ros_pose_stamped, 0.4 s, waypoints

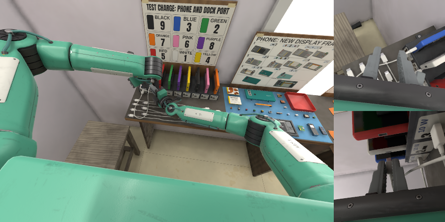R 680 176 83, 71 70 0, 0 0 -100, 11. L 618 239 178, 41 58 -71, 82 -58 0, 28. Base. Camera 129 12 632, 58 8 -81, 14 -99 0
right_pose: {position: {x: 0.6802, y: 0.1757, z: 0.0832}, orientation: {x: -0.653, y: 0.273, z: -0.275, w: 0.651}}
right_gripper: {position: 0.0107}
left_pose: {position: {x: 0.6177, y: 0.2390, z: 0.1779}, orientation: {x: -0.821, y: -0.426, z: -0.339, w: 0.175}}
left_gripper: {position: 0.0276}
base: {forward: 0.0000, left: 0.0000, turn_left: 0.000}

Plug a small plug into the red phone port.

right_pose: {position: {x: 0.6842, y: 0.1762, z: 0.0812}, orientation: {x: -0.653, y: 0.273, z: -0.275, w: 0.650}}
right_gripper: {position: 0.0000}
left_pose: {position: {x: 0.6179, y: 0.2393, z: 0.1784}, orientation: {x: -0.821, y: -0.425, z: -0.339, w: 0.175}}
base: {forward: 0.0001, left: -0.0003, turn_left: 0.000}
